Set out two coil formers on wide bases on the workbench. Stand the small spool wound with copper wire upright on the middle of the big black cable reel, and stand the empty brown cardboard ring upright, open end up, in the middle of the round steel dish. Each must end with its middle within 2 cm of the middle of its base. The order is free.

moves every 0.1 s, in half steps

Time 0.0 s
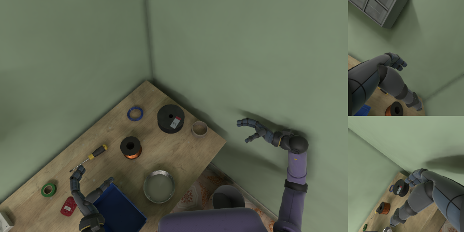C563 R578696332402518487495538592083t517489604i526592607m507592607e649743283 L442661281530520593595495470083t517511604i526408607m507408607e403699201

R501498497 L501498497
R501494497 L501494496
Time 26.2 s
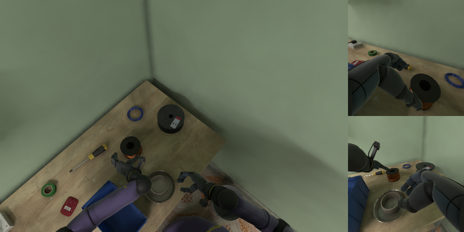C563 R513720281431571485479500598018t517523606i526557606m507557606e609727238 L451729313503572569600500496083t517511604i526408607m507408607e419688233

L503494497
hold
hold
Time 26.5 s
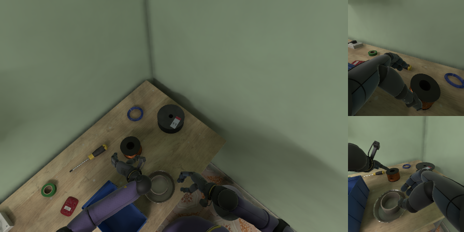C563 R513720281431571485479500598018t517523606i526557606m507557606e609727238 L451729313503572569600500496083t517511604i526408607m507408607e419688233

hold
Lt500504498i500496498m500496498
Lt499511495i500489494m500489494
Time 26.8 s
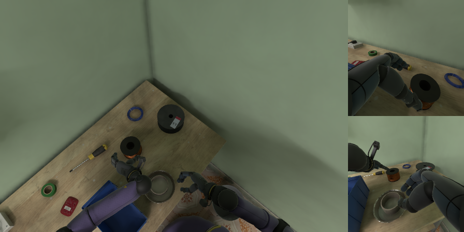C563 R513720281431571485479500598018t517523606i526557606m507557606e609727238 L451729313503572569600500496083t517512604i526408606m507408606e419688233

Lt500516490i500483489m500486491
Lt500516488i500486490m500486490
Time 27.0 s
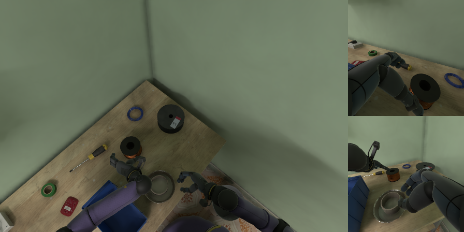C563 R513720281431571485479500598018t517523606i526557606m507557606e609727238 L451729313503572569600500496083t516523598i526396600m507396600e419688233

Li500488490
Lt500506494m500493494
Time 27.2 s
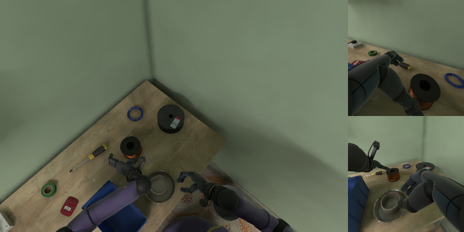C563 R513720281431571485479500598018t517523606i526557606m507557606e609727238 L451729313503572569600500496083t517529592i526390595m507390595e419688233

hold
hold
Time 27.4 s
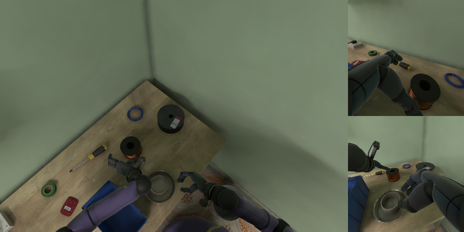C563 R513720281431571485479500598018t517523606i526557606m507557606e609727238 L451729313503572569600500496083t517531591i526388592m507388592e419688233

L503510510
L507524523
